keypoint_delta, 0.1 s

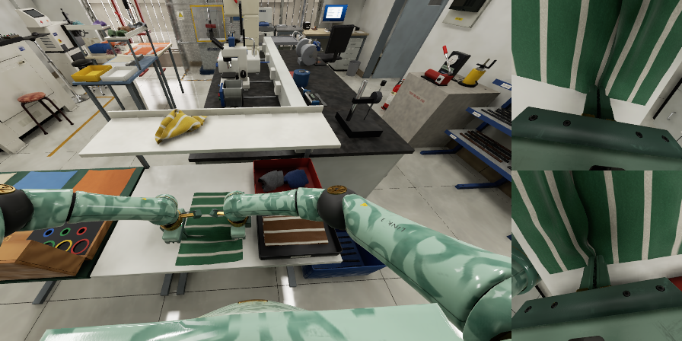R -62 672 272, -1 100 0, -6 0 100, 2. L -283 671 259, 0 100 -1, 6 -1 -100, 2. Base. Head -3 48. Camera 686, 0 74 67, 100 0 0

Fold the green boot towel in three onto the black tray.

R500496500499500505500500496 L500496500499500505500500496 B500500500 E499500
